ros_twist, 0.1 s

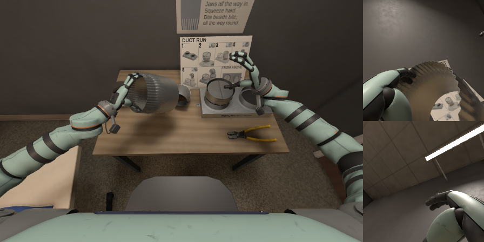R 471 -155 377, 24 96 -12, 9 10 99, 81, tips 13 -17 100, 18 95 101, 3 96 102. L 445 144 298, 44 -69 -57, -71 11 -69, 81, tips 0 18 96, 19 -110 90, 3 -109 93. Base. Head 0 54. Camera 105 0 681, 51 0 -86, 0 -100 0

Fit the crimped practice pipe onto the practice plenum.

right_twist: {linear: {x: -0.007, y: 0.033, z: 0.037}, angular: {x: 0.20, y: -0.15, z: 0.43}}
right_gripper: {position: 0.081}
right_thumb: {thumb_x: 0.000, thumb_y: 0.000, thumb_z: 0.000}
right_index: {index_x: 0.000, index_y: 0.000, index_z: 0.000}
right_middle: {middle_x: 0.000, middle_y: 0.000, middle_z: 0.000}
left_twist: {linear: {x: 0.004, y: -0.058, z: 0.063}, angular: {x: -0.23, y: -0.45, z: -0.41}}
left_gripper: {position: 0.081}
left_thumb: {thumb_x: 0.000, thumb_y: 0.000, thumb_z: 0.000}
left_index: {index_x: 0.000, index_y: 0.000, index_z: 0.000}
left_middle: {middle_x: 0.000, middle_y: 0.000, middle_z: 0.000}
cmd_vel: {linear: {x: 0.000, y: 0.000}, angular: {z: 0.00}}
head: {pan: 0.00, tilt: 0.00}
